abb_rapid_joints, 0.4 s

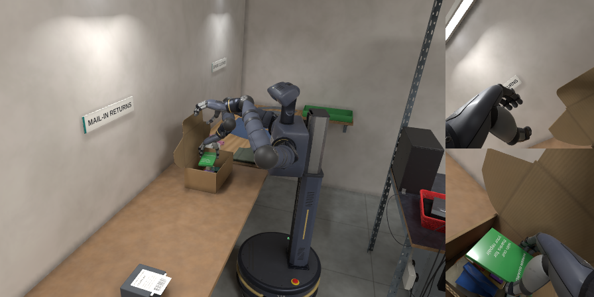R joints 104 21 -93 120 66 -94 102, 460 -5 951, 1 0 -100, 100 -7 1, 76, tips 15 1 125, 21 95 127, 4 91 125, -12 91 121, -28 103 103. L joints 138 64 -85 127 72 -75 61, 466 206 1251, 60 -8 -79, -79 11 -61, 50, tips 15 -14 125, 21 -79 126, 4 -80 125, -12 -80 122, -27 -82 109. Torso joints 589. Base. Camera 262 1638 1742, 7 -91 -41, -100 -9 3
T_ROB_R: MoveAbsJ [104.0,20.8,-92.7,119.5,65.9,-93.6,102.3], vmax, fine, tool0;
T_ROB_R: g_MoveTo 76.3;
T_ROB_R: Set_thumb [14.9,1.4,124.6];
T_ROB_R: Set_index [20.6,94.6,127.1];
T_ROB_R: Set_middle [4.1,91.0,125.2];
T_ROB_R: Set_ring [-12.5,91.0,121.3];
T_ROB_R: Set_little [-28.0,103.3,102.9];
T_ROB_L: MoveAbsJ [137.7,64.0,-85.2,126.9,72.3,-75.2,61.1], vmax, fine, tool0;
T_ROB_L: g_MoveTo 49.9;
T_ROB_L: Set_thumb [15.0,-14.5,124.6];
T_ROB_L: Set_index [20.8,-79.1,125.6];
T_ROB_L: Set_middle [4.2,-79.6,125.3];
T_ROB_L: Set_ring [-12.0,-80.2,121.9];
T_ROB_L: Set_little [-27.2,-81.8,109.2];
Set_torso [589.3];
Set_base [0.0,0.0,0.0];

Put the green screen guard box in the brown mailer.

T_ROB_R: MoveAbsJ [100.8,18.1,-95.5,118.5,62.0,-94.8,107.8], vmax, fine, tool0;
T_ROB_R: g_MoveTo 61.4;
T_ROB_R: Set_thumb [14.0,12.5,125.2];
T_ROB_R: Set_middle [4.6,83.2,124.5];
T_ROB_R: Set_ring [-13.5,88.0,122.3];
T_ROB_R: Set_little [-27.9,103.4,102.8];
T_ROB_L: MoveAbsJ [137.8,63.9,-85.2,126.8,72.4,-75.2,61.1], vmax, fine, tool0;
T_ROB_L: g_MoveTo 49.7;
T_ROB_L: Set_thumb [15.2,-14.2,124.6];
T_ROB_L: Set_index [20.8,-78.9,125.6];
T_ROB_L: Set_middle [4.2,-79.4,125.3];
T_ROB_L: Set_ring [-12.1,-80.5,121.8];
T_ROB_L: Set_little [-27.2,-82.1,109.3];
